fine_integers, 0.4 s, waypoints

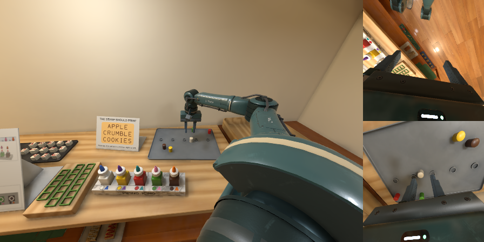R 438 -527 98, 0 1 -100, 73 68 0, 35. L 316 156 280, 0 0 -100, 0 100 0, 110. Base. Head -48 31. Camera 89 -67 515, 57 -63 -52, -74 -67 0
43836,-52705,9758,-12485,-28807,-89,3495,31630,15578,27990,-23,31412,-11,11000,0,0,0,-8365,5497

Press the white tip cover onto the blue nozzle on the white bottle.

43619,-54222,7037,-11971,-29045,-57,3495,31642,15601,27972,-24,31416,0,11000,0,2,-3,-8223,5519
